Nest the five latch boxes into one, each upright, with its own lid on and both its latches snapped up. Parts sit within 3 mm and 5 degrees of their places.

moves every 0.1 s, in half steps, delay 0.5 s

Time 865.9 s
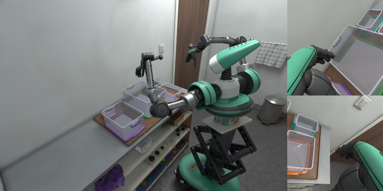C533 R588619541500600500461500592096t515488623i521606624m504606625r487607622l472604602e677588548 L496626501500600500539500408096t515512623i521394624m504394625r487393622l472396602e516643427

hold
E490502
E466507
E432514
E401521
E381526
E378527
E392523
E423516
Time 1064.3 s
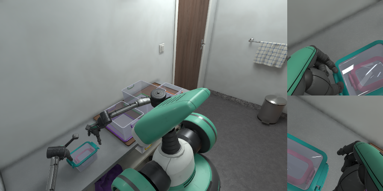C533 R411688416487598484422500563071t515488623i515605624m506544574r490540566l478539560e516633443 L384687385513598516578500437011t514472624i515436625m506456574r490460566l479461560e416665282

R496502498506466500500t501510486i501486483 L494500494504500499500
R496504498506464500500t501511490i501489485 L494500494504500496500
R497504497506462500500t500505496i501492492e504506504 L494500494506500494500
R497504497506462500500t500503499i500497498 L495500491506500494500e503490483
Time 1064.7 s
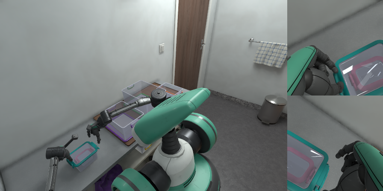C533 R410688416489598485416499554047t515506621i515592625m506544574r490540566l478539560e516634443 L384687384514597517577500437011t514472624i515436625m506456574r490460566l479461560e417665281

R497502497507464499500t500501499 L493500490507500496500
R497502497507464499500t500504499i500496499m500500499r500500499l501500499 L492498491507500496500
R496504496506462500500t500501500i500498500m500500501r500501500l501500500 L492500491507500493500
R496504496506462500500t500503499i501495498m500500499r500500499l500500499 L493500490507500493500
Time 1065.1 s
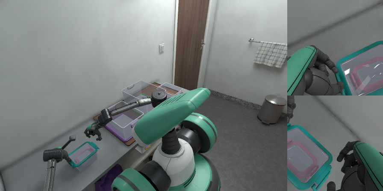C533 R410689416493599486405497531026t516519607i516576608m506544574r490540566l478539560e517636445 L383687383517596521577500437011t514472624i515436625m506456574r490460566l479461560e417665279

R497504497507464502500t501509498i502491497m500500497r500500497l500500498 L495500491506502494500
R497502497507464502500t500499500i500501500m500500501r500500501l500500501 L493500493507502496500
R497504497507462499500m500500501r500500501l500500501 L493500493507500496500
R497504497507462499500t500495501m500500502e486510488 L494500494504500496500
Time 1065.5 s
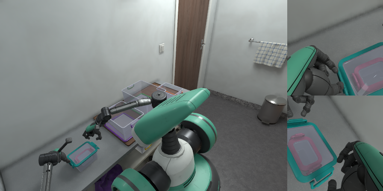C533 R409689415497599490400497504022t516521606i517573607m506544574r490540566l479539559e517639445 L381687382520595525577500437011t514472624i515436625m506456574r490460566l479461560e418663275

R496504496506464500500 L496500493503500497500
R497502497506468500500 L497500494503500497500
R499502499506474500500 L499500496503500497500
R499502499503482500500 L497498497
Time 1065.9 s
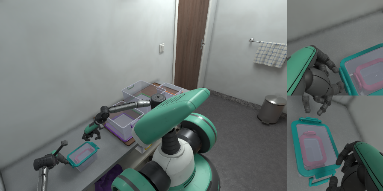C533 R408690415499600494403498477020t516523606i517571607m506543574r490540566l479539559e515643443 L380687380524592530577501436011t514472624i515436625m506456574r490460566l479461560e419662273

R499500499503488500500 L499500499501500499500
hold
R500498500500498500500
L500498500
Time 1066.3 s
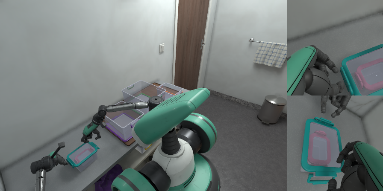C533 R407691415500600499411499455022t517521606i517573607m506544574r490540566l478539560e511645441 L379688379526591532577500436011t514472624i515436625m506456574r490460566l479461560e420661272

hold
hold
hold
R501504499 L506496503496500504500
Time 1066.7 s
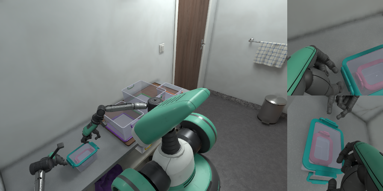C533 R407691414500600500414500450022t517521606i517573607m506544574r490540566l478539560e510646440 L379688379527591532577500436011t514472624i515436625m506456574r490460566l479461560e420661272

R502508496 L510492507490500510500
R503514494503500500500 L512488513481500515500
R503518494 L514488517476500518500
R502520496 L518494522481500515500
R500518497 L521502522488500511500
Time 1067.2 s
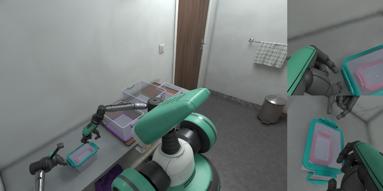C533 R407692414500600499414500450022t517521606i517573607m506544574r490540566l478539560e510646440 L379687379526591531577500436011t514472624i515436625m506456574r490460566l479461560e420661272

R500516497 L518508519
R500512497 L515512516
R500510500 L510516510
R500510500 L504516504
